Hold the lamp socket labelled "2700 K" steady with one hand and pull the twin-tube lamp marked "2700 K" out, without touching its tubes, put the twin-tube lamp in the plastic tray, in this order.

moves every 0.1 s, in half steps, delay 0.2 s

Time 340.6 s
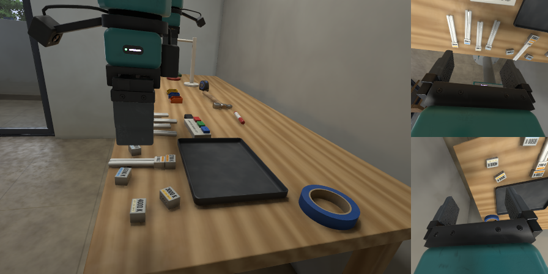C524 R477529323500600500481500598094 L469513447501600500520500402094

hold
R500500500500498500500 L500500498
R501500504500494500462 L499500496500500498460
R501500513500482498500 L499500485501500496460
R503500523500464498500 L499500471501500494462
R505504538500440498500 L499506452503502488500
R506508553503420497500 L496512437504502484500
R506516561503408495500 L496522427502502482500
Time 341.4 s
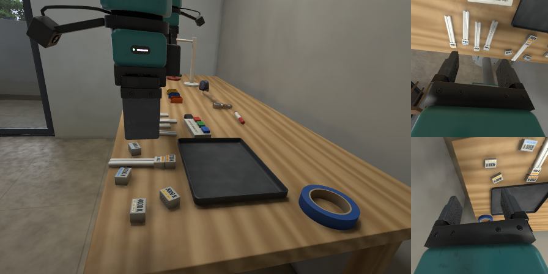C524 R478529327501600501460500592069 L469513442505600501520500402067

R508524563503400495500 L496536421503504480500
R507534567505396497500 L496548419505504481500
R505538565506398499500 L496554419505502481500
R507538565506398499500 L496558421503502480500
R505538565506400499500 L496558421503502480500
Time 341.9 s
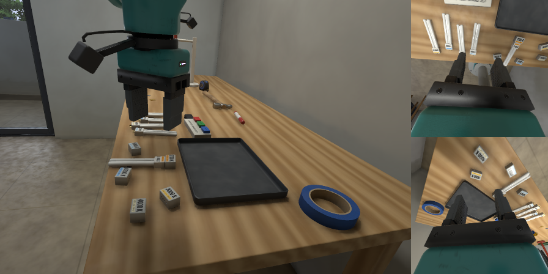C524 R480536344501600506403500525056 L468522421522597504517500402052

R504538563506404501500 L497556425503502480500
R505536557503412503500 L496552431502502482500
R505532550503418503500 L497546436502502484500
R504530546503422503500 L498544440502502484500
R503530548503424503500 L498546440502504484500
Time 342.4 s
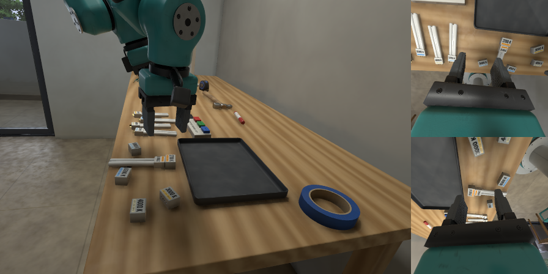C524 R482546361493599508420499439056 L467537401538592507516501401052

R503530548503426503500 L497546442500504484500
R504532546503424505500 L498548440500502484500
R504538546501422504500 L498554440502502484500
R503536538501434504500 L500552449501502488500
R503530530500454502500 L502544466500502490500
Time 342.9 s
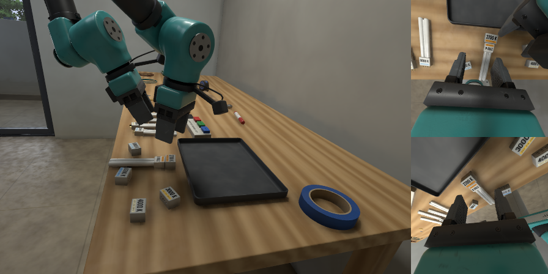C524 R483554374484599503482500402056 L466550384552585507514500401052

R503520515500474500500 L502530482
R501510506500490500500 L501516494
R500504500 L500508498
R500502500500500500500
hold
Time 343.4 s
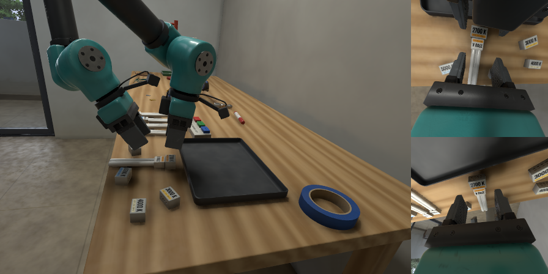C524 R483560379483598498513500401056 L466559377556582507513500401052

hold
R500502500 L502500500
R498506501 L503504503
R495512503 L507510506500498498500
R495522505 L513520507
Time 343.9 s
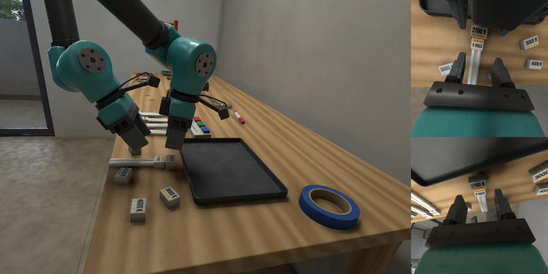C524 R483561379483598498513500401056 L466559377557582507513500401052

R495532505 L519530508
R497538503500502500500 L523536507
R500540502 L523536505
R502540500 L524536504
R502536500 L522532503
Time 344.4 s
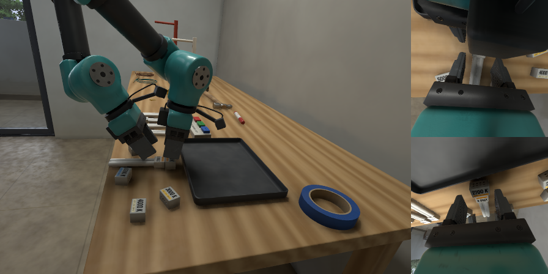C524 R482570380483598498512500401056 L471567379557582508514500401052

R502526500 L516524502
R500516500 L510514500
R500506500
hold
hold
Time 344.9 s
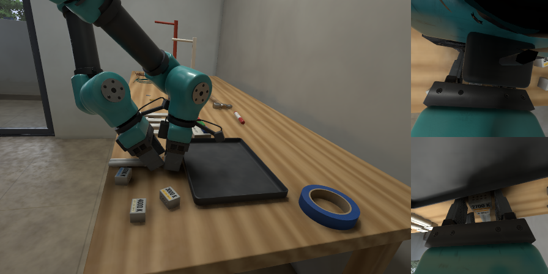C524 R483576380483598498512500401056 L475573379557582508513500401052

R500500500500500500460 L502500500500500502460
R500500500500500500460 L502500500500500502460
R498500500500500498460 L500500502500498500460
R498500500500500498460 L500498502500498500462
R498500501500500498490
R500500502500500500490
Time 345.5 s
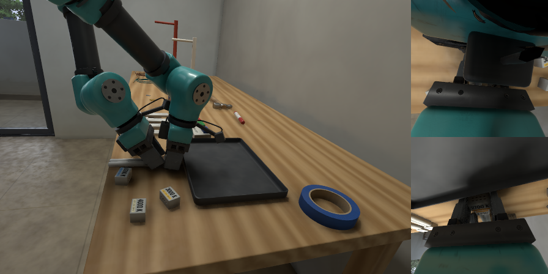C524 R483576380483598498513500401040 L475573380557581508514500401031

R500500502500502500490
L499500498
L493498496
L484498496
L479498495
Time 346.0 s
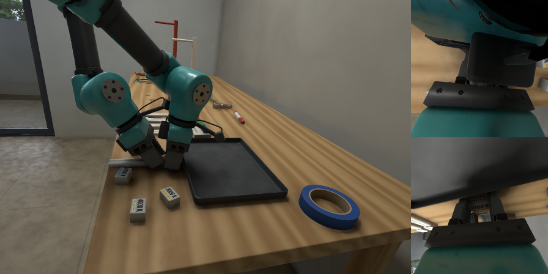C524 R483576380482598498512500401039 L475573380557581508514500401031

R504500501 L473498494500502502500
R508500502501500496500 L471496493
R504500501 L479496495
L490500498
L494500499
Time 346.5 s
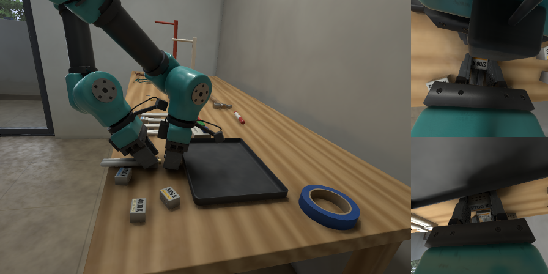C524 R482576380483598498512500401039 L470572379557582508514500401031

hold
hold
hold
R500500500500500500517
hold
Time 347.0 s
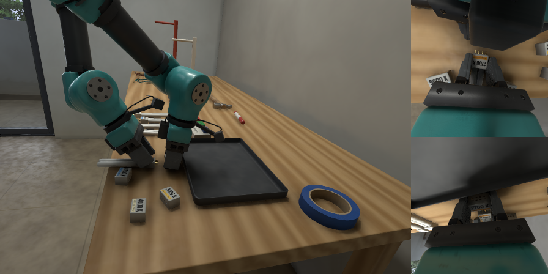C524 R482576380483598498512500401039 L469572379557582508514500401031

hold
hold
R500498500
R500484500
R500468500
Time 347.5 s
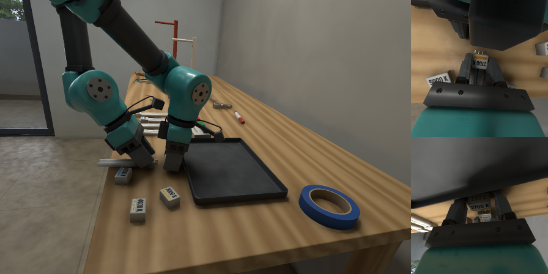C524 R482576380483598498512500401056 L469572379557582508514500401031

R500452500 L500492500
R501442496 L500484500
R504438474 L500474500
R509446445 L500466500
R512452412 L500464500
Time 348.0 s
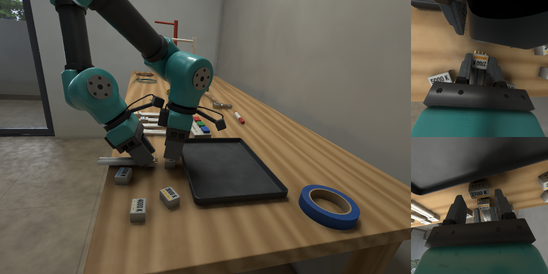C524 R483564379483599498512500401056 L469570379557582508514500401031

R515458391 L501466502
R519460377 L512468503
R518462379 L525474506
R516464387 L556484513
R513468398 L588494520
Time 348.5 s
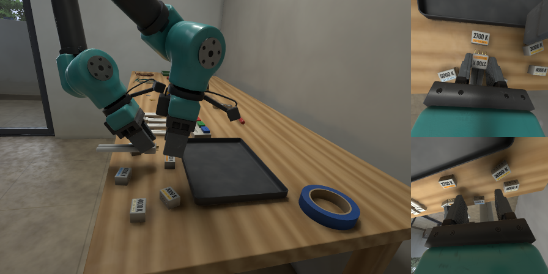C524 R486552352483599498512500401056 L470561379557582508514500401031

R509480434 L607500525
R505490468 L617502527
R502498490 L620502530
L619500528
L619502528
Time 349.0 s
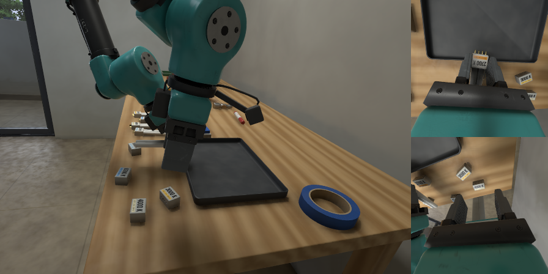C524 R489546333483599498512500401056 L497559385557582507514500401031

L615504527
L592514521
L562526515
L535534508
L512536503
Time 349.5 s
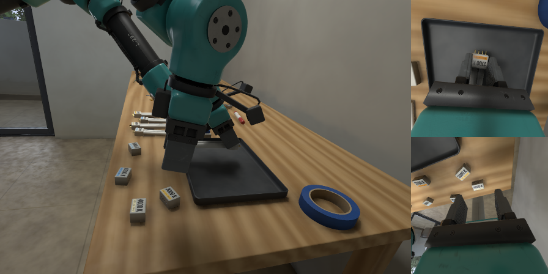C524 R489546333483599498512500401056 L525561392557582507513499401031

L502536500
L500534502
L500524502
L500514500
L500508498
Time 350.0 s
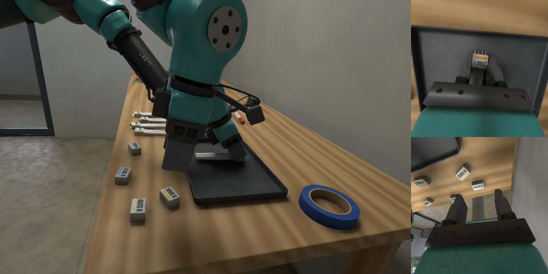C524 R489546333483598498512500401056 L528570393557582508514500401031

hold
hold
L500508500500500500523
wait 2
L500498498
hold
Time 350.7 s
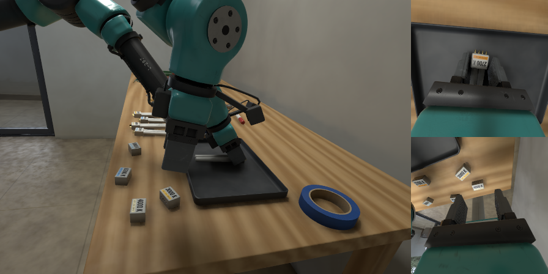C524 R489546333483598498512500401056 L528572393557582508514500401049

hold
L500492500
L500478500
L500458502
L497442503
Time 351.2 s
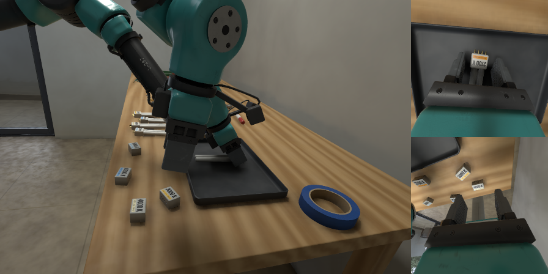C524 R489546333483598498512500401056 L528570393557582508514500401054

L482428516
L458414537
L440412554
L433424560
L438442555
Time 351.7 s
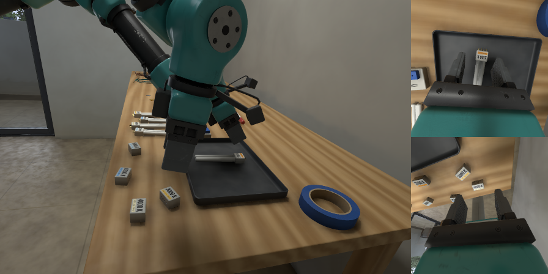C524 R489546333483598498512500401056 L522551398557582508514500401054

L453458542
L472476524
L487490511
hold
hold
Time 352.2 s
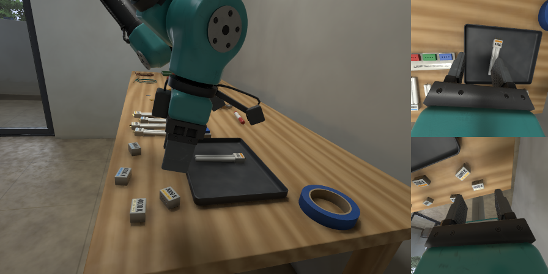C524 R489546333483598498512500401056 L509539409557582508513500401054

hold
hold
hold
hold
hold
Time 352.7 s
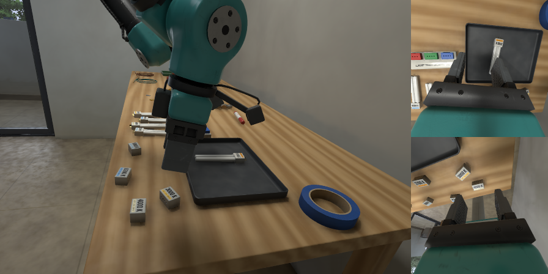C524 R489546333483598498512500401056 L509539409557582508514500401054

hold
hold
hold
hold
hold
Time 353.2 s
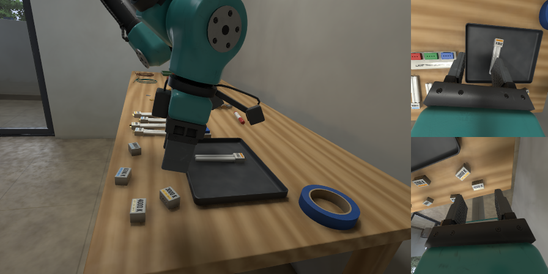C524 R489546333483598498512500401056 L509539409557582508514500401054

done
